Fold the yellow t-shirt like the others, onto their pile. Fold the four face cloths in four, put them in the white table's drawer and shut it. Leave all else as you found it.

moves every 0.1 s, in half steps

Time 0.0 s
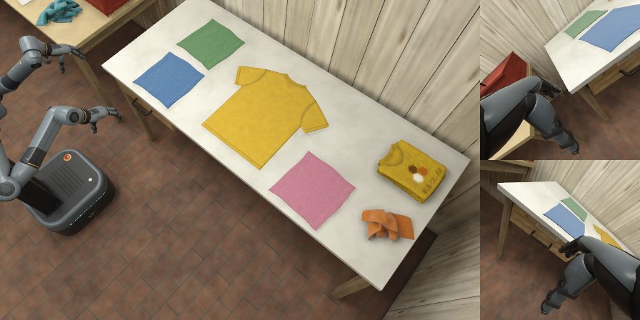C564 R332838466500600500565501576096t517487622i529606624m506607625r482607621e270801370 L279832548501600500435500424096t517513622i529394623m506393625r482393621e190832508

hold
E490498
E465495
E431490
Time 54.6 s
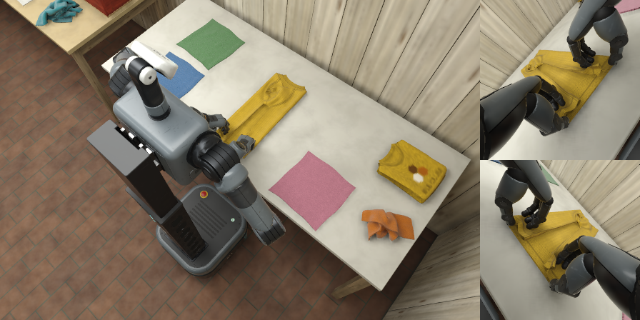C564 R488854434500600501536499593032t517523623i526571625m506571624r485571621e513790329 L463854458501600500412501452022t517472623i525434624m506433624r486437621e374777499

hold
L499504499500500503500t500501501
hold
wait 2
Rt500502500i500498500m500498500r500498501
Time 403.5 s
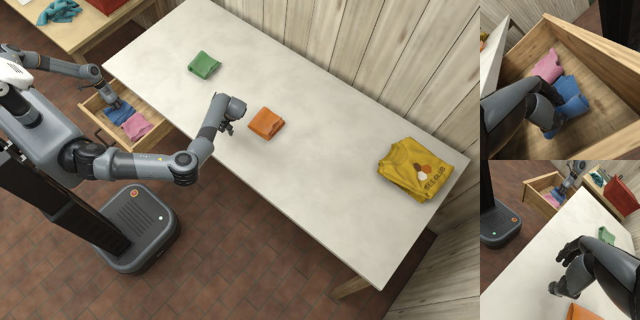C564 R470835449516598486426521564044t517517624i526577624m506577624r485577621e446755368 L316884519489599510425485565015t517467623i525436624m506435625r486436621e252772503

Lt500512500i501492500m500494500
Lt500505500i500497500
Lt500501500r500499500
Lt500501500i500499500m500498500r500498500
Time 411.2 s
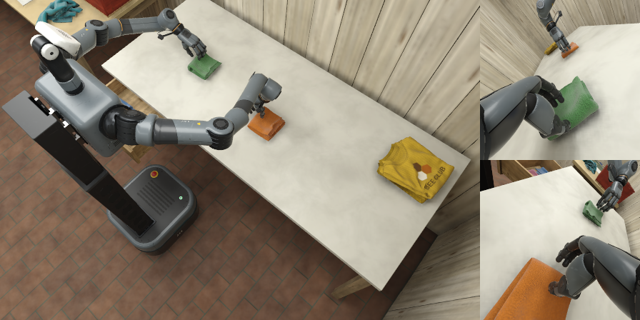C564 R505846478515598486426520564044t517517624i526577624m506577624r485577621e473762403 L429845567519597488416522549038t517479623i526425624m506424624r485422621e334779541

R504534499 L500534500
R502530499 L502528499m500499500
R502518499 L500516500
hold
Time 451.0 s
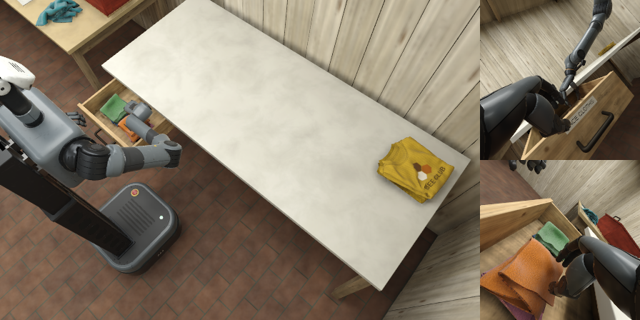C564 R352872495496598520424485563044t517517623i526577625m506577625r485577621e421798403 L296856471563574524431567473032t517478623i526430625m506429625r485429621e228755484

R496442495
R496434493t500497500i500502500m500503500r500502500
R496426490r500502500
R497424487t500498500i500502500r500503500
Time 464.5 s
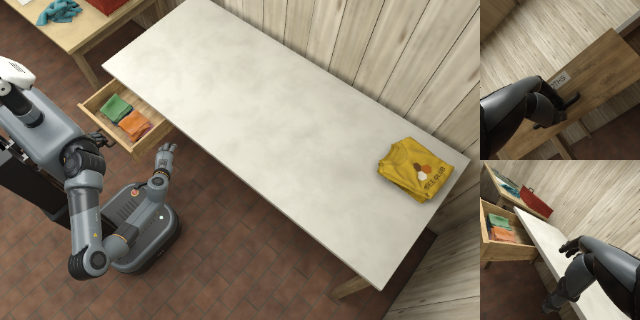C564 R410828412500591542502458591096t517487622i529606623m506607624r482607621e381761296 L313886467547570554454572448000t517460623i524445625m506448625r487443621e236799463

Lt503477489i499515493r500505498
Li499514494
Lm500506497r500503499
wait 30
Lt504479491i499514494m500505498r500503499
hold
hold
hold
L499496498t503478490i499513494m500506496r500502499
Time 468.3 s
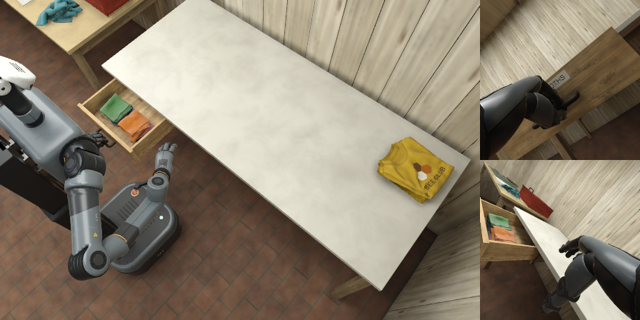C564 R410829412500591542502458591096t517487622i529606623m506607624r482607621e381761296 L313886467547570554454572447000t517459622i524447624m506450624r487445620e236799463

L504496505
L509496511
L513494515i499512495m500505498
L518494521
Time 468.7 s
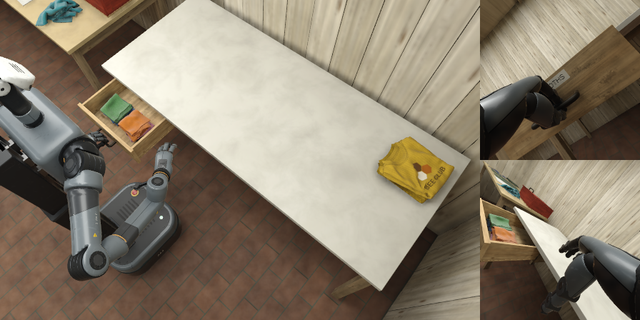C564 R410828412501591542502458591096t517487622i529606623m506607624r482607621e381761296 L315887469547570554454572447000t517459622i524449623m506452623r487447619e237799463

R501500502 L522494526
L524494527
L525494529
L526494530
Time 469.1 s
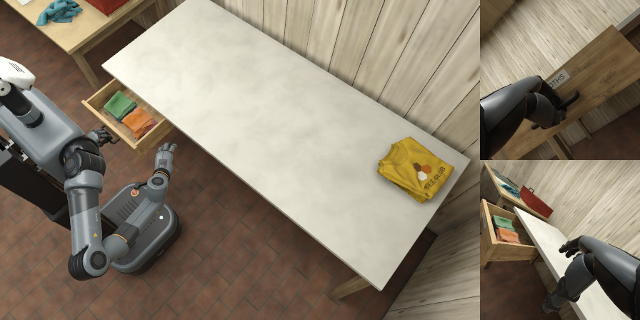C564 R410828412500591542502458591096t517487622i529606623m506607624r482607621e381761296 L319887473547570554454572447000t517459622i524450623m506452623r487447619e238800465

L528494532
L528494532
L529492533
L530492535
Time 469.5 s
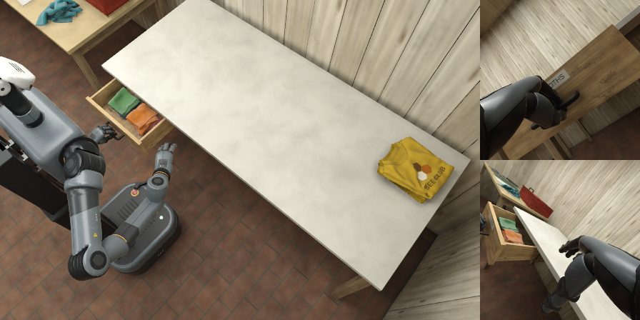C564 R410828412501591542502458591096t517487622i529606623m506607624r482607621e381761296 L324887479547570554454572447000t517459622i524450623m506452623r487447619e239800467

L532494536
L532492536
L532492536
L533494538
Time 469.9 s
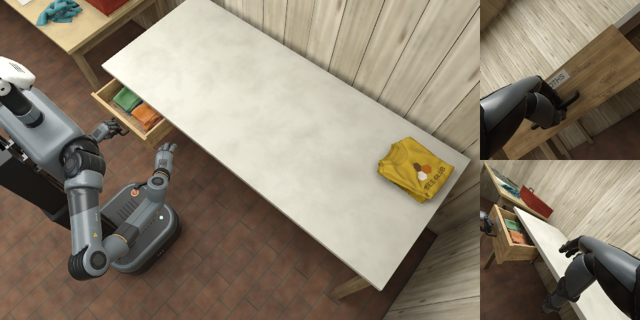C564 R410828412501591542502458591096t517487622i529606623m506607624r482607621e381761296 L329887486547570554454572447000t517459622i524450623m506452623r487447619e242801469

L533494538
L533492538
L532492536
L533492538
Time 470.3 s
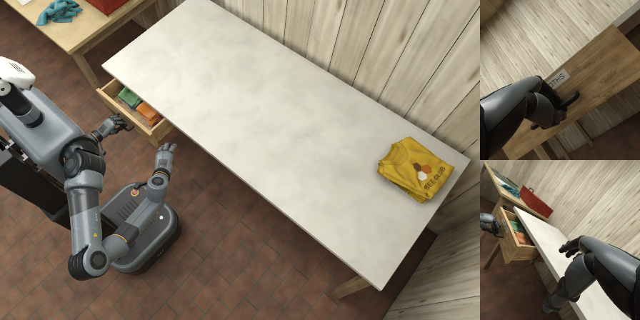C564 R410828412501591542502458591096t517487622i529606623m506607624r482607621e381761296 L335887492547570554454572447000t517459622i524450623m506452623r487447619e244802472

L532492536
L530492535
L529492536
L527492534
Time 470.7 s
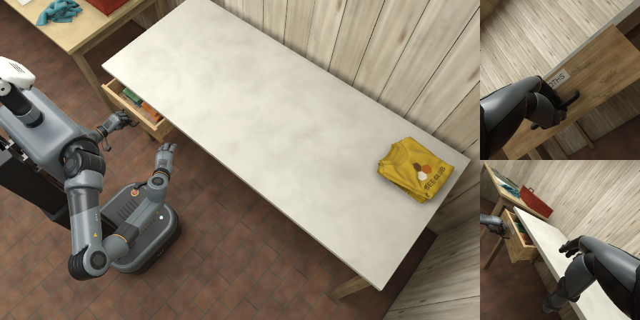C564 R410828412501591542502458591096t517487622i529606623m506607624r482607621e381761296 L341887498547570554454572448000t517459622i524450623m506452623r487447619e247804474

L528492532
L526492530
L524492530
L522492528
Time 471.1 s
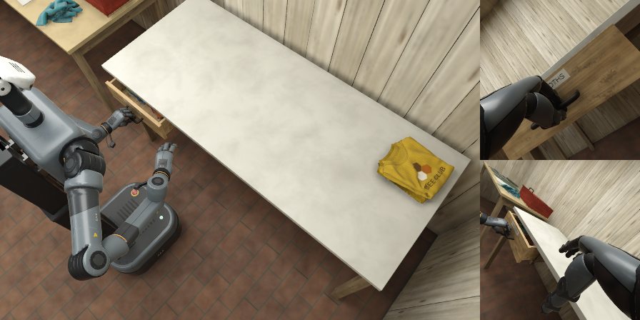C564 R410828412501591542502458591096t517487622i529606623m506607624r482607621e381761296 L345887503547570554454572447000t517459622i524450623m506452623r487447619e250805475

L521492527
L520492525
L520492523
L517492520
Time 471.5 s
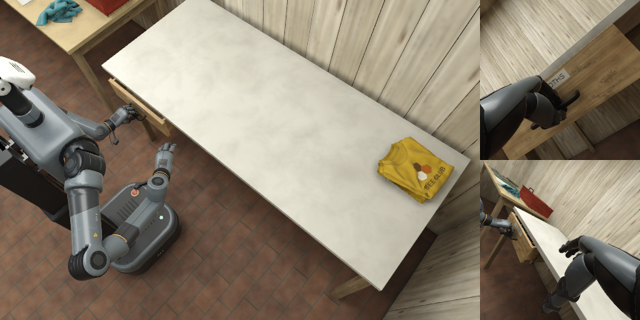C564 R410828412501591542502458591096t517487622i529606623m506607624r482607621e381761296 L348887507547570554454572447000t517459622i524450623m506452623r487447619e252805476

L510492515
hold
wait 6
L504492507
L506492510
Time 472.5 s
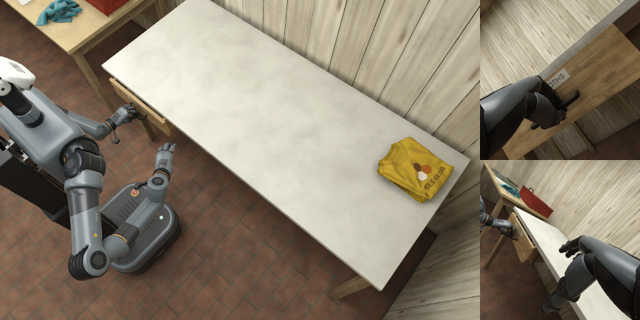C564 R410828412500591542502458591096t517487622i529606623m506607624r482607621e381761296 L349887508547570554454572447000t517459622i524450623m506452623r487447619e252806477

L508492512
L511492512
L509492513
L509492513
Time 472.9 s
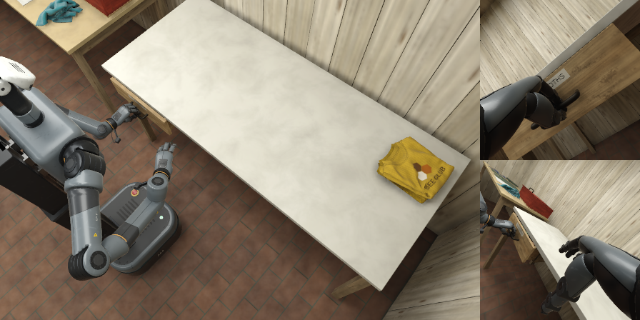C564 R410828412500591542502458591096t517487622i529606623m506607624r482607621e381761296 L350887509547570554454572447000t517459622i524450623m506452623r487447619e253806477

L509492513
L509492513
L509492513
L509492513
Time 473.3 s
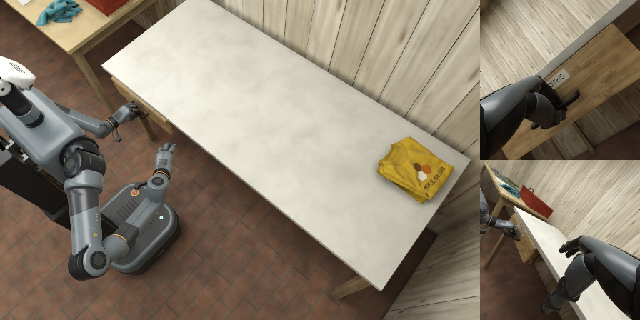C564 R410828412500591542502458591096t517487622i529606623m506607624r482607621e381761296 L351887511547570554454572447000t517459622i524450623m506452623r487447619e254806477

L509492513
L509492513
L509492513
L508492512
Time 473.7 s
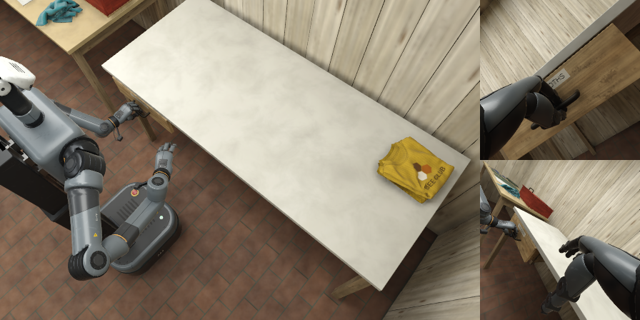C564 R410828412500591542502458591096t517487622i529606623m506607624r482607621e381761296 L352887512547570554454572447000t517459622i524450623m506452623r487447619e255806478

L508492512
L509492513
L509492513
L509492513
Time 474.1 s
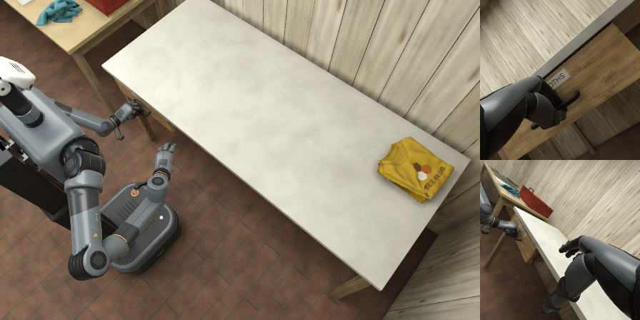C564 R410828412500591542502458591096t517487622i529606623m506607624r482607621e381761296 L354887513547570554454572447000t517459622i524450623m506452623r487447619e255807478

L509492513
L509492513
L508492512
hold
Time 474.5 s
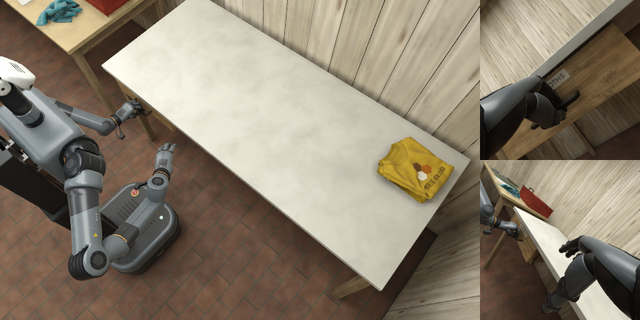C564 R410828412500591542502458591096t517487622i529606623m506607624r482607621e381761296 L355887514547570554454572447000t517459622i524450623m506452623r487447619e256807479

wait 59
L504492507
L505492509
hold
L506492510
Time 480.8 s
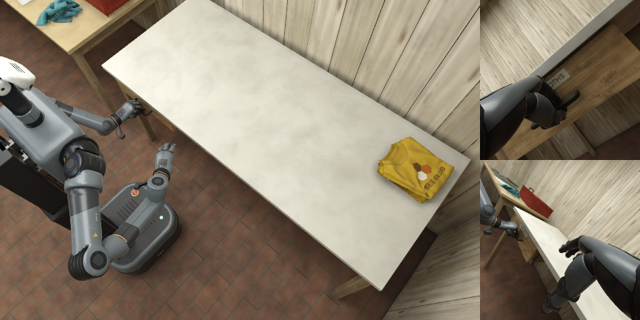C564 R410828412500591542502458591096t517487622i529606623m506607624r482607621e381761296 L355887515547570554454572447000t517459622i524450623m506452623r487447619e256807479

L506492510
L506492510
L506492510
L508492512
L509492513
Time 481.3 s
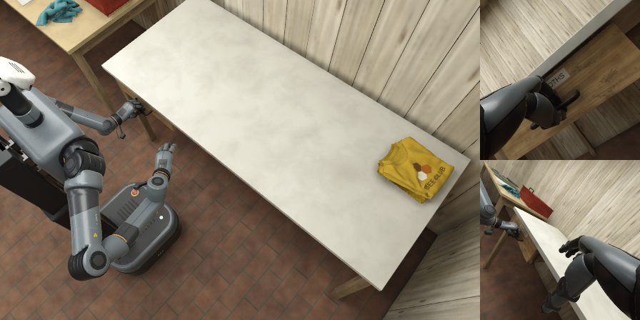C564 R410828412501591542502458591096t517487622i529606623m506607624r482607621e381761296 L355887515547570554454572447000t517459622i524450623m506452623r487447619e257807479

L500500500500500500500
hold
hold
Li499511495
hold
